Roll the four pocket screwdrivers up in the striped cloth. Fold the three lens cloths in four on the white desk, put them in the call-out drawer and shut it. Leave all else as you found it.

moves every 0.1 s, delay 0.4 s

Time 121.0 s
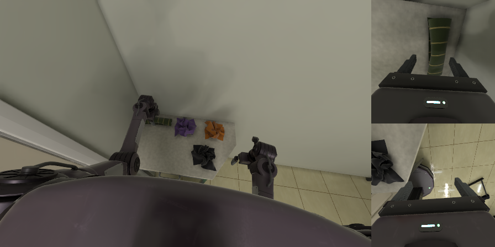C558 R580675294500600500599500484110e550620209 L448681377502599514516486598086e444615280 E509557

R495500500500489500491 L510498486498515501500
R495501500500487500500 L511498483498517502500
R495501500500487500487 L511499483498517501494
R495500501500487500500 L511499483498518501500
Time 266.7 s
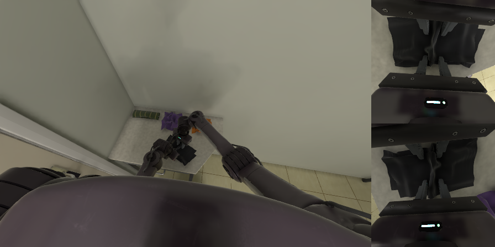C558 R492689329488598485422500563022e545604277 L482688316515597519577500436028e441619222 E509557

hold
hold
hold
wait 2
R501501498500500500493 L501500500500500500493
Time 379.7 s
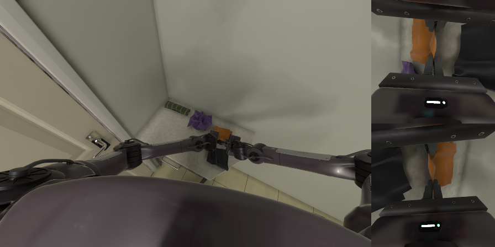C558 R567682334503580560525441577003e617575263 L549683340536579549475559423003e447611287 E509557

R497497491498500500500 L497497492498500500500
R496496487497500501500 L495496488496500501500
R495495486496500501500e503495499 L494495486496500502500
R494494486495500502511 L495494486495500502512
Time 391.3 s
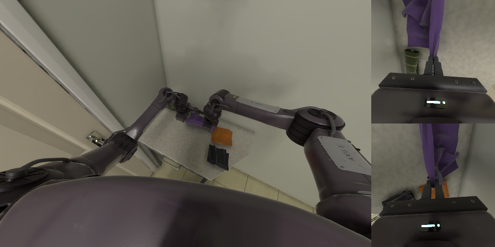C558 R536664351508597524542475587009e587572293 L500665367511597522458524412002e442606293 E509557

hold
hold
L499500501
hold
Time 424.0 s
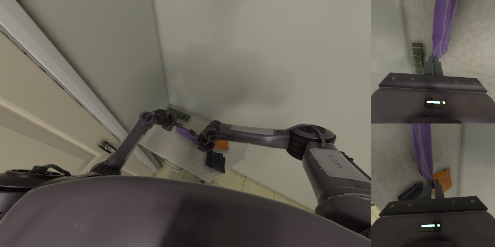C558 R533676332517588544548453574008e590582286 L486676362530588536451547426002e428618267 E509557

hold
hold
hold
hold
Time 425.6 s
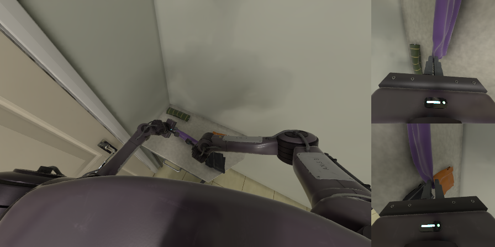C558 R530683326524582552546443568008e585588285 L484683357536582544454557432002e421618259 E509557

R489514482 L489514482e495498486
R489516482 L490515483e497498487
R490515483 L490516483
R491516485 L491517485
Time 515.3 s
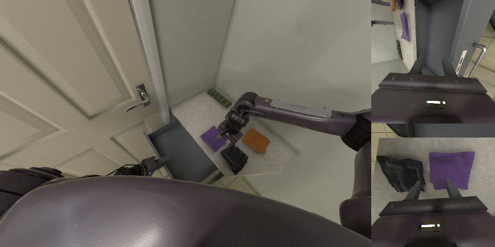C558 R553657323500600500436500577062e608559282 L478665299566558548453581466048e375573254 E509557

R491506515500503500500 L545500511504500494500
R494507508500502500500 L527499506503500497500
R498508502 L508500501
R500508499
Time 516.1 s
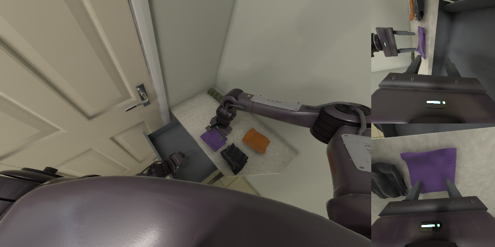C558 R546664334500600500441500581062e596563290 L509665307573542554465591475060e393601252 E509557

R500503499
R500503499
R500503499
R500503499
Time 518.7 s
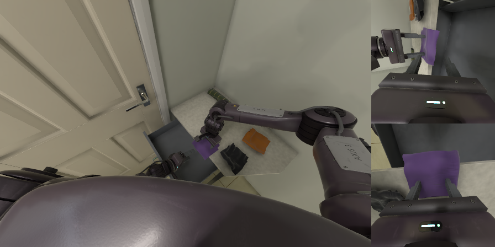C558 R533670325500600500441500581062e591569292 L509665307573542553465591475060e393601252 E509557

L515515510503500496510
L517517511504500495500
L517515511503500496500
L515509510502500497500
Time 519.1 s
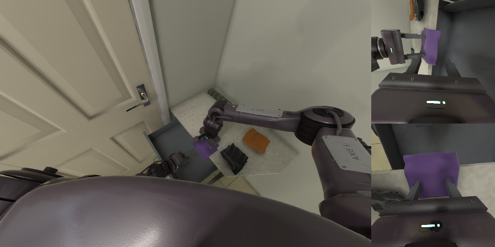C558 R532670324500600500441500581062e590569292 L509665307573542553465591475060e393601252 E509557

L513502509
L512498508
L512498508
L512499508
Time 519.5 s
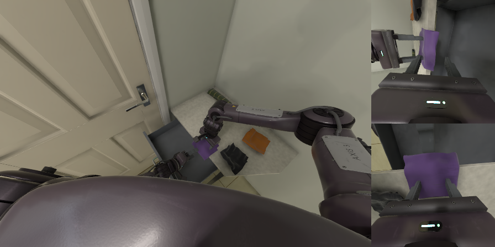C558 R532670324500600500441500581062e590569292 L516672312576535555471594480068e402609253 E509557

L512498508
L511498507
L509499505
hold
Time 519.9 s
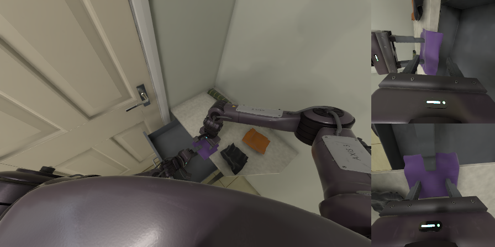C558 R532670324500600500441500581062e590569292 L521673316576534555473594480070e407612255 E509557

L501500500
hold
hold
hold
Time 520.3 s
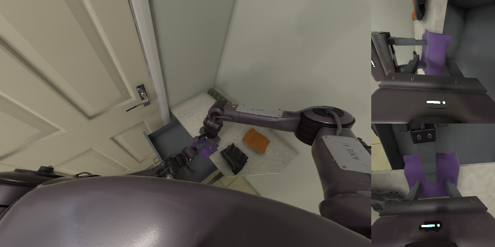C558 R532670324500600500441500581062e590569292 L526672320576534555473594480070e410614257 E509557

L500499499500500500488
L499498499500500500482
hold
L499499498500500500476
L499498498
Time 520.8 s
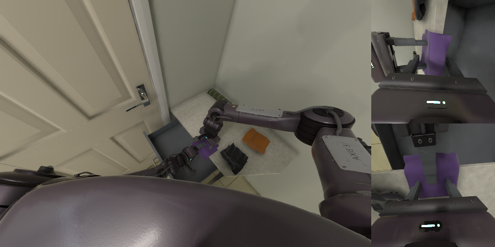C558 R532670324500600500441500581062e590569292 L526673320576534555473594480070e411614257 E509557

L499498498500500500493
L499498498
L499499498500500500494
L499499498
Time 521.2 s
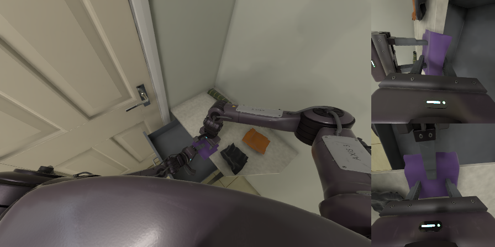C558 R532670324500600500441500581062e590569292 L526672320576534555473594480046e410613257 E509557

L498499499500500500493
L498498499
L499498498500500500493
L499499498
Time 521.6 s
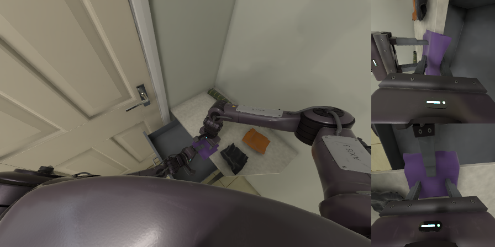C558 R532670324500600500441500581062e590569292 L525672319576534555473594480033e410613257 E509557

L499499498500500500494
L499498498
L499498498500500500495
hold
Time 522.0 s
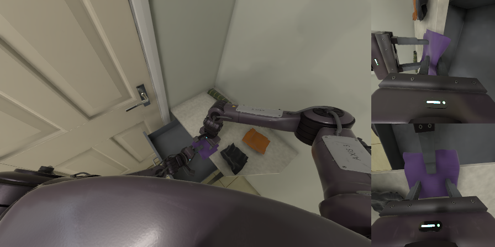C558 R532670324500600500441500581062e590569292 L525671319576534555473594480019e409613257 E509557

L498500498500500501495
hold
L498501497
hold
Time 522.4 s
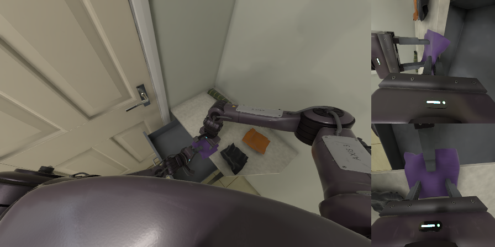C558 R532670324500600500441500581062e590569292 L524670319576534555473594480006e408612257 E509557

hold
hold
hold
hold
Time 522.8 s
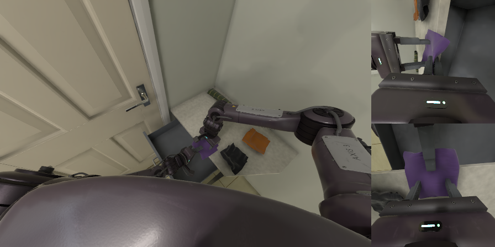C558 R532670324500600500441500581062e590569292 L524670318576534555473594480004e408612256 E509557

R501495499
R502488499
R507482500
R514479501
R517478500
R517479499 L499501499
R520485493 L497499498499500502500
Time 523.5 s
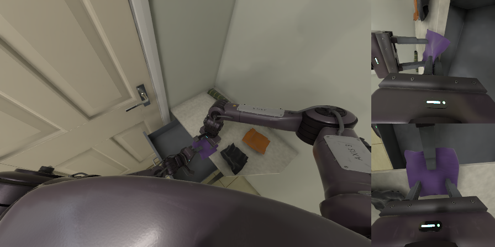C558 R532668324500600500441500581062e591568292 L524670318576534555473594480004e408612256 E509557

R523492486 L496496496497500504500
R524494482e523491484 L496494496496500505500
R524494481 L496493496496500505500
R523494481 L496492497497500505500
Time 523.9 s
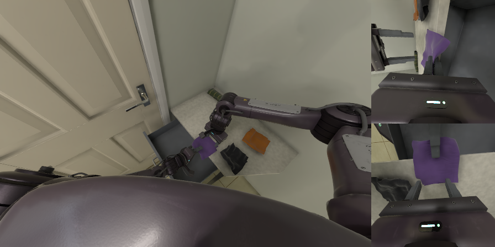C558 R538658324500600500441500581062e597563289 L524670318576534555473594480004e407612256 E509557

R523495482 L495492496497500506500
R523497484 L493491496495500507500
R522499486 L490490495494500508500
R522500488 L490489494494500508500
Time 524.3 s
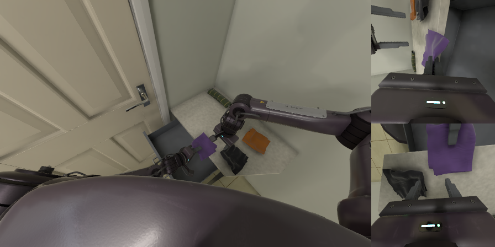C558 R549655318500600500441500581062e607559282 L522668317573542553466591475003e404610257 E509557

R522500488 L490489494494500508500
R522500487 L490489495494500508500
R521500488 L489491495494500509500
R512499493 L487497496493500510500
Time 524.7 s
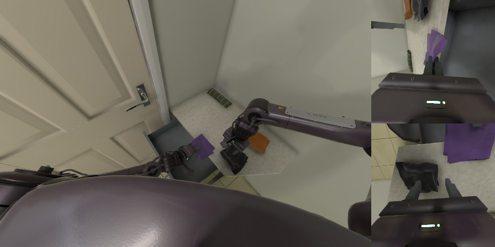C558 R559654311500600500441500581062e616558273 L519664315568553550457585469003e400607258 E509557

R503499497 L486502498493499511500
L485505499493499512500
L485506501494499512500
L486506510495499510500
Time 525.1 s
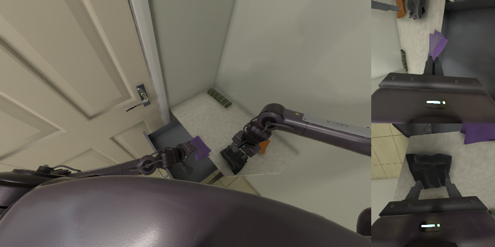C558 R569654306500600500441500581062e622556264 L514660313561566545447575461003e397604261 E509557

L486508519496498508500
L487509524497498507500
L488508524498499507500
L487508525498499507500
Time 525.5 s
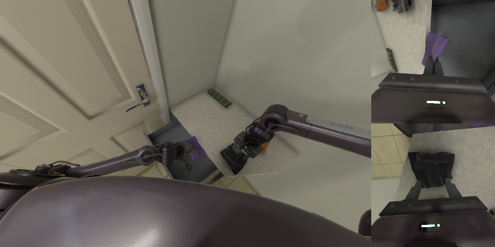C558 R570654305500600500441500581062e623556263 L508661313547579538435561454003e398603264 E509557

L487508524498499506500
L488508524498499506500
L487508524497499507500
L487507525497499507500
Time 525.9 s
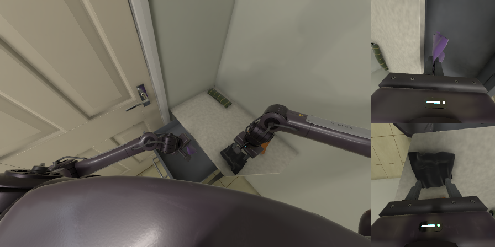C558 R570654305500600500441500581062e622556263 L502665323537586535430551450003e402606268 E509557

L488507524498499507500
L487507524498499507500
L487507523498499506500
L491506518498499505500
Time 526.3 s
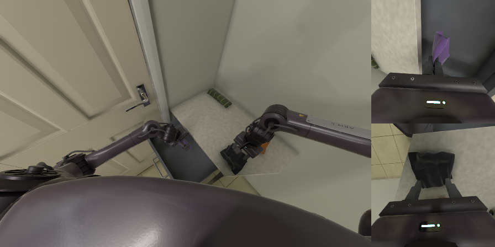C558 R570654305500600500441500581062e623556263 L497669334527590533426542447003e408607274 E509557

L494505513499500504500
L496505511
L496505510500500502500
L496505510499499502500
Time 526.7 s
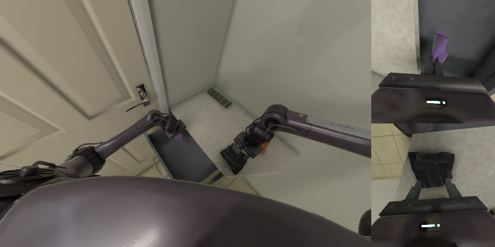C558 R570654305500600500441500581062e622556262 L491673345518594530423532444003e414607280 E509557

L496504510499500502500
hold
L499500501
hold
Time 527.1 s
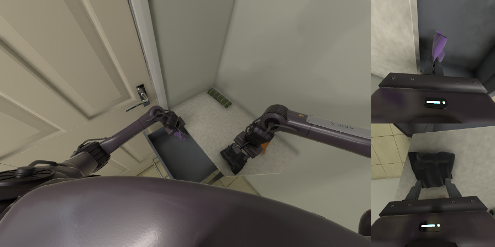C558 R570654305500600500441500581062e622556262 L489675351514595528422528444003e418606284 E509557

L499499499
hold
hold
R500500500
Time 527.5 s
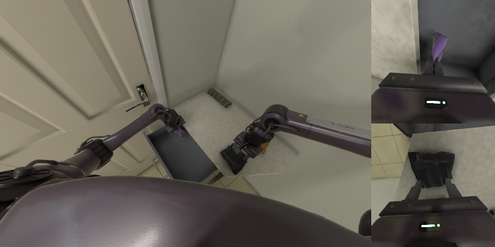C558 R570654305500600500441500581062e622556262 L489677354512595527422526444003e419606286 E509557

hold
hold
L499499499
R499499500
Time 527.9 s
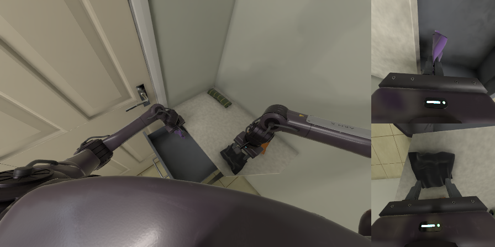C558 R570654305500600500441500581062e622556262 L488677354512595528422526444003e419606286 E509557

hold
L499500499
hold
hold
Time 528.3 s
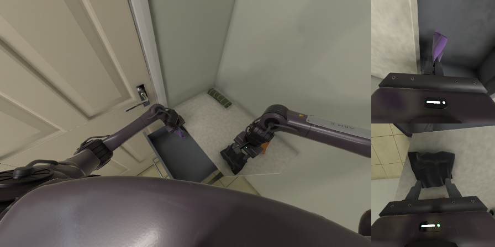C558 R570654305500600500441500581062e622556262 L488677354512595528422526444003e419606286 E509557

hold
hold
hold
hold
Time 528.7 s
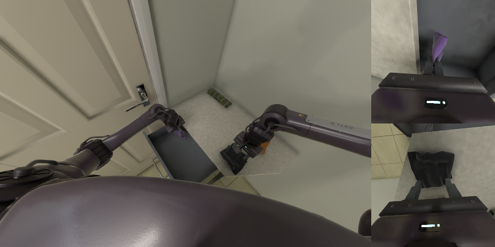C558 R570654305500600500441500581062e622556263 L488677354512595527422526444003e419606286 E509557

hold
hold
L500505500
L500511500
L500513500
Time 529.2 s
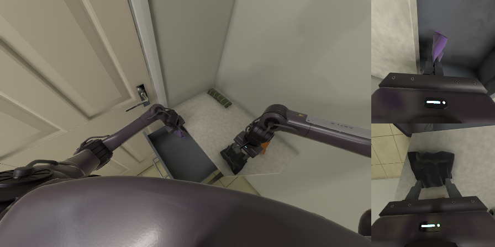C558 R570654305500600500441500581062e622556263 L488677354512595527422526444003e419606286 E509557

L500513499
L497509497500500501500
L493505494
L492504493
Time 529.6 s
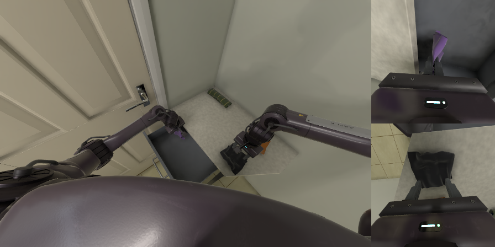C558 R570654305500600500441500581062e622556263 L488680354512595527422526443003e419606286 E509557

L492504494
L492504494499500501500
L492504493
L491505494
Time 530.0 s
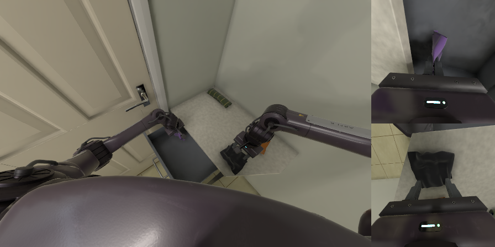C558 R570654305500600500441500581062e622556263 L487684353511596527421525444003e419606285 E509557

L492506494499500501500
L492506494
L492507494499499502500
L492507494
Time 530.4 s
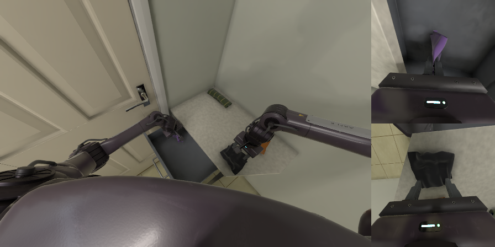C558 R570654305500600500441500581062e622556263 L484686350510596526421524443003e416606283 E509557

L493507494499500501500
L493508494
L493508495499500502500
L493509495
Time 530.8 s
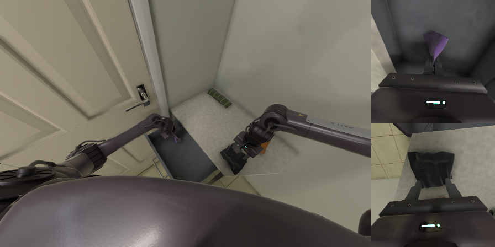C558 R570654305500600500441500581062e622556263 L480689348508596525421522442003e415606282 E509557

L494508495
L494509495499500501500
L495509495
L495508495499500501500
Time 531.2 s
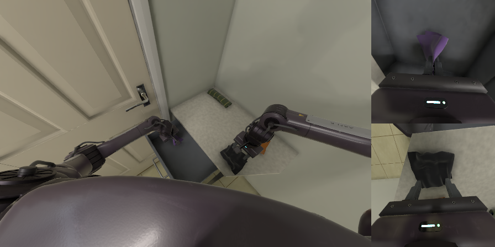C558 R570654305500600500441500581062e622556263 L477693346506597524421519442003e414606281 E509557

L495508496499500502500
L496507496
L496507497500500501500
L495508496499500501500
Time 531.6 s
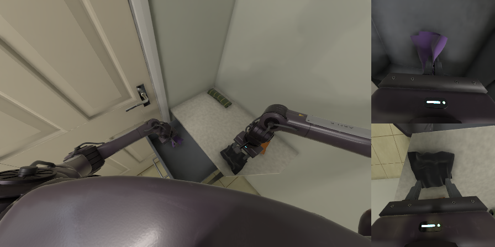C558 R570654305500600500441500581062e622556263 L475697344505597523420518442003e413606280 E509557

L496507496499500501500
hold
L499501499
hold
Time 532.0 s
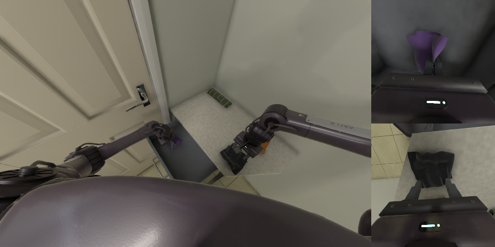C558 R570654305500600500441500581062e622556263 L473701343503598522420515442003e414607280 E509557

hold
L499499499500500500540
hold
hold
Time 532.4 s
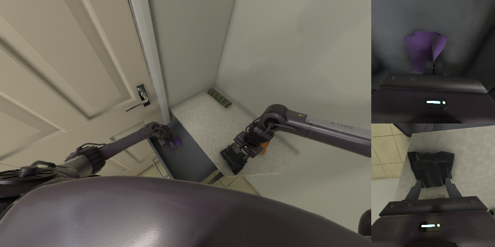C558 R570654305500600500441500581062e622556263 L472703342502598521420514442003e414607280 E509557

hold
hold
hold
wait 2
L500498499
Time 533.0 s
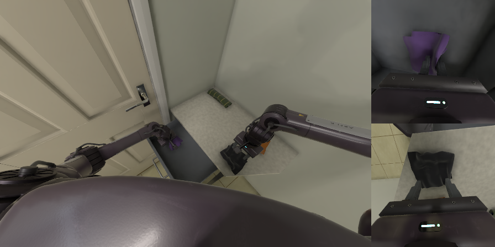C558 R570654305500600500441500581062e622556263 L472703342502598521420514442023e414607280 E509557

L500492499
L499486499
L498483499
L499482498
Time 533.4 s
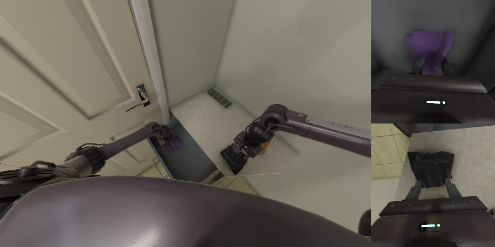C558 R570654305500600500441500581062e622556263 L472703342502598521420514442043e414607280 E509557

L502478498501500498500
L504474497502500497500
L505472497502500496500
L505472496502500495500
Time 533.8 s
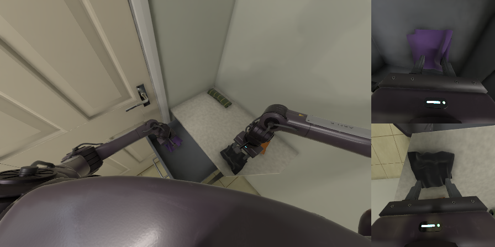C558 R570654305500600500441500581062e622556263 L472697342502598521420514442043e412606280 E509557

L506472496503501495500
L505474497503501496500
L503483498501500497500
hold
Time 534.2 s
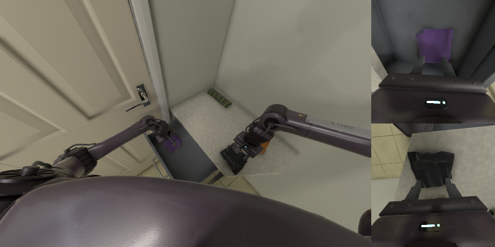C558 R570654305500600500441500581062e622556263 L474685341507597524421520442043e408605278 E509557

hold
hold
R500500498500508500497 L504496495502500496504
R499501497500516500500 L508492490504501492507
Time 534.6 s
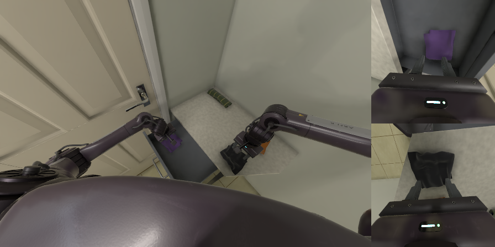C558 R570654305500600500441500581062e622556263 L476676340513596526422526443043e404603277 E509557

R499501496500518500500 L509490488505501490500
R499501496500518500500 L510490488505501490510
R499502497500518500500 L510491489505501490500
R499502498500518500496e499500502 L510491489505501490504
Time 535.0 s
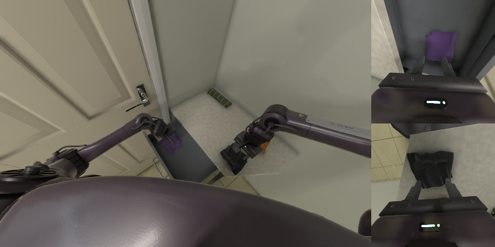C558 R570654305500600500448500586062e622557262 L477676339517595528423530444043e403603275 E509557

R500502498500518500500 L509491489504501490500
R499502497500518500500 L509490489504502490503
R499502496500518500500 L510490489505501491500
R499501497500518500500 L510491488505501491500
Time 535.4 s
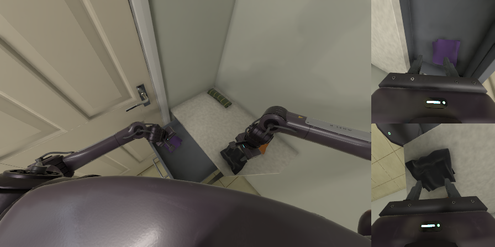C558 R569655304500600500474500597055e623558262 L481671334531589534428545448057e396600269 E509557

R500502498500518500500 L512495487506501490500
R500503498500518500497 L514498486506501489503
R500503498500518500500 L513500485507501489500
R499503498500517500500 L513500485507501490500
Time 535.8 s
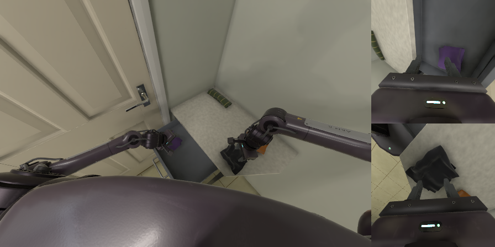C558 R569657303500600500502500600055e623559262 L486668330544581539434559453060e390596264 E509557

R499503498501517500500 L514500485507501490500
R499503498501518500500 L514500485507501490503
R500504497500518500500 L514500485507501490500
R500504498500518500500e499499503 L514499485507501490500
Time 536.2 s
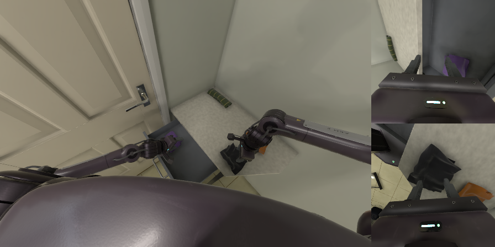C558 R569658303500600500529501596055e623560261 L492667324556569546444572460063e388595257 E509557

R500503498500518500500e499500502 L513499485507501490500
R499502498500518500500 L513499485506501490504
R499503497500518500500 L513499485506501489500
R500503498500516500500 L512500485506500490500
